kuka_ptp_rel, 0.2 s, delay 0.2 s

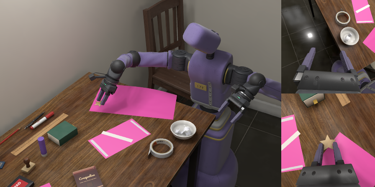R joints 110 62 -73 84 -114 87 43, 516 -352 73, 49 -24 -84, -43 -90 0, 26. L joints 114 79 -61 120 -81 75 15, 416 207 148, 63 -36 -69, -50 -87 0, 68. Torso joints 104. Camera 1533 495 1044, -69 -43 -58, -52 85 -1

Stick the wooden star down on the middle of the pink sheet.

R: PTP_REL {A1 1.20, A2 -6.12, A3 -1.63, A4 -3.88, A5 2.29, A6 -2.90, A7 -4.51}
R: GRIP(25.3)
L: PTP_REL {A1 0.57, A2 -0.28, A3 0.38, A4 -0.30, A5 0.29, A6 0.69, A7 0.09}
SET_torso({t1 -2.9})
